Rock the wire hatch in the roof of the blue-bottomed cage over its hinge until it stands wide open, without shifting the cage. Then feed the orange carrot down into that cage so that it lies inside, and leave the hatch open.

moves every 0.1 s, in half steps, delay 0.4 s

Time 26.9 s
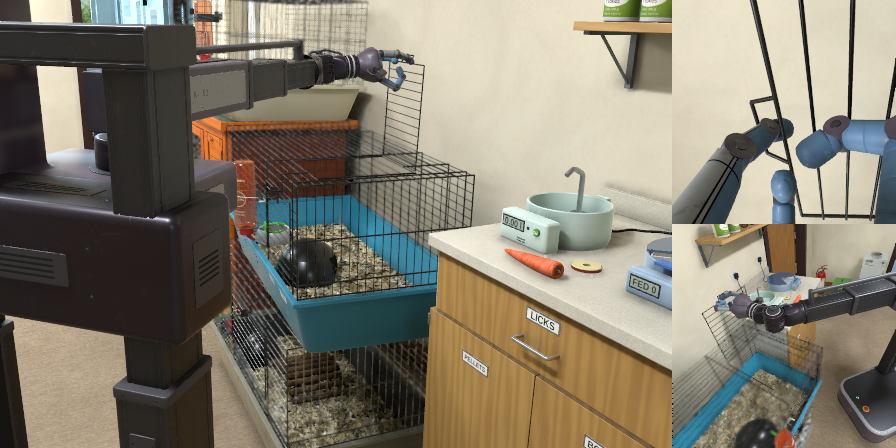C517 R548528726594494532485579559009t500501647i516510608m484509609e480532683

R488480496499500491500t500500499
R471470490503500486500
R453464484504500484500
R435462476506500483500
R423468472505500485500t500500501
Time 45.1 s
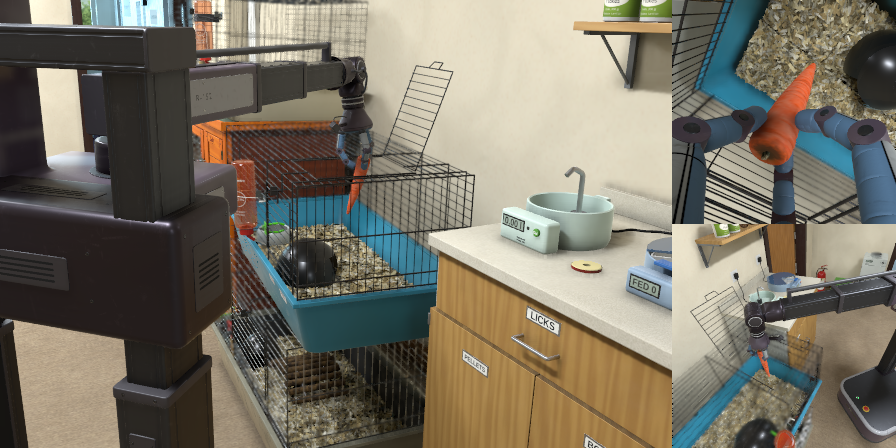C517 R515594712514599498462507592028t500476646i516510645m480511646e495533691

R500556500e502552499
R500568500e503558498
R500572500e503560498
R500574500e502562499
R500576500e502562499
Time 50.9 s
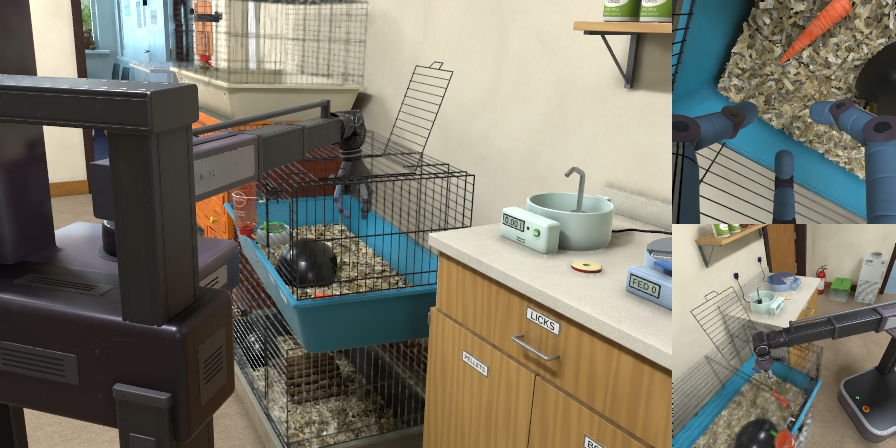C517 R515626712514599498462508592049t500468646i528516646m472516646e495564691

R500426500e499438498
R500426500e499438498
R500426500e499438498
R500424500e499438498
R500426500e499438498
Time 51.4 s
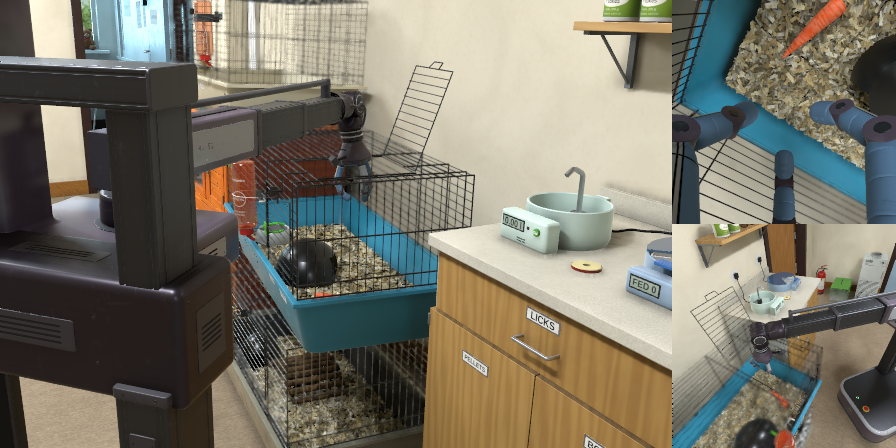C517 R515614712514599498462508592049t500468646i528516646m472516646e495551691

R500424500e499438498
R500426500e500438500
R500424500e499438498
R500426500e500438500
R500426500e499438498
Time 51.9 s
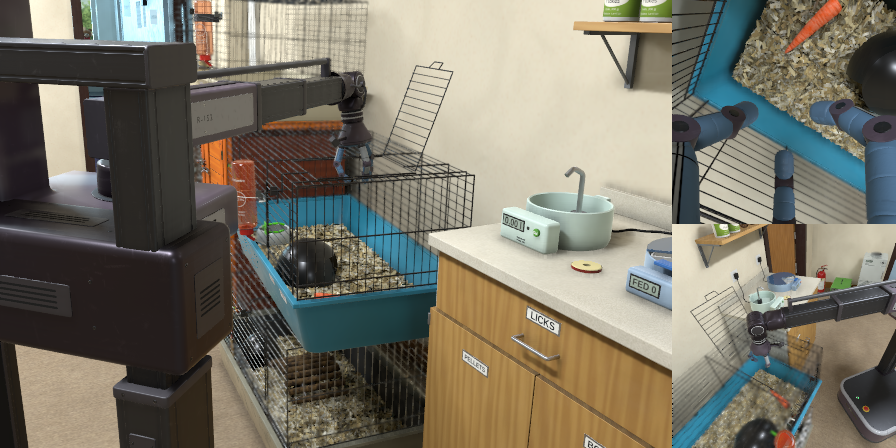C517 R515601712514599498462508592049t500468646i528516646m472516646e495539691

R500426500e500438500
R500428500e500438500
R500432500e502438499
R500442500e503442498
R502454499e503454498
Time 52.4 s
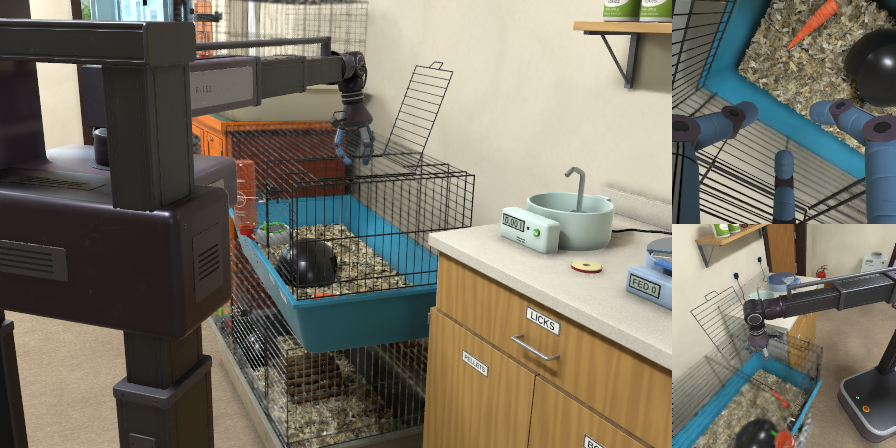C517 R515589712514599498462508592049t500468646i528516646m472516646e495526691

R502470499e502470499
hold
hold
hold
hold
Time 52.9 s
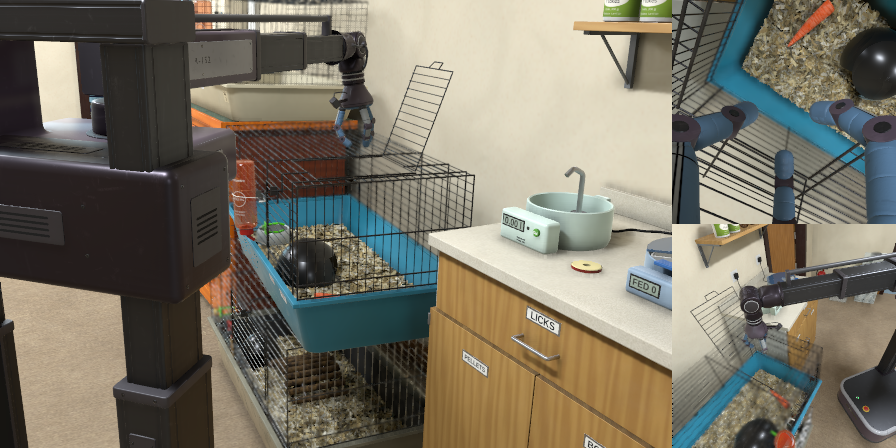C517 R515578712514599498462507592049t500468646i528516646m472516646e495517691

hold
hold
hold
hold
hold
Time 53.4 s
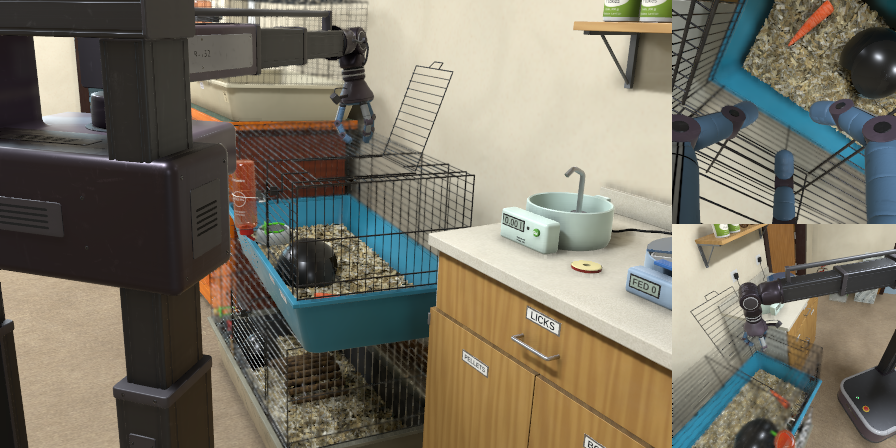C517 R515576712514599498462507592049t500468646i528516646m472516646e495515691

hold
hold
hold
hold
hold
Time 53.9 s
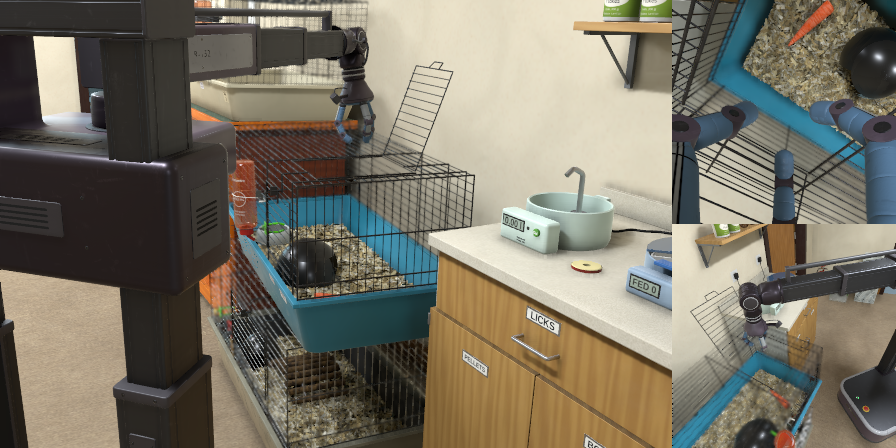C517 R515576712514599498462507592049t500468646i528516646m472516646e495515691

done
